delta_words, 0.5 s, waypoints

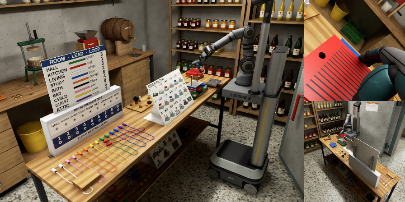R 336 628 1826, -2 100 -3, -80 0 60, 81, tips 13 -19 99, 18 92 102, 3 90 104. Base. Camera 823, -2 44 90, 100 4 0

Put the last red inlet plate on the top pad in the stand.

R right 2 down 5t500521506i500490503m500486501 B500500500
